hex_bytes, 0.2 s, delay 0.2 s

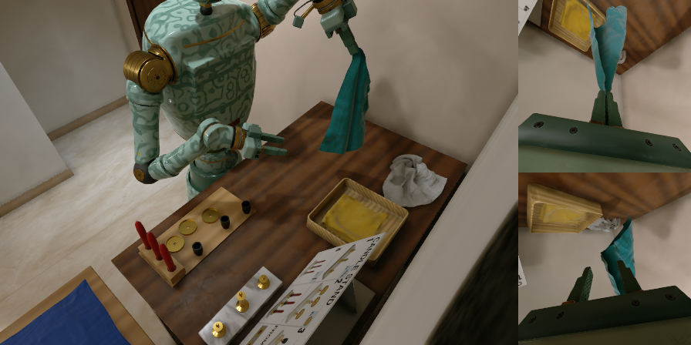R 51 656 745, 94 32 10, -10 -1 99, 45. L 231 379 803, 56 83 -8, 27 -9 96, 2. Base. Camera 897, -2 72 69, 100 2 0

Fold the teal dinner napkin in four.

800800800800800800979800800800800800800FFF800800800
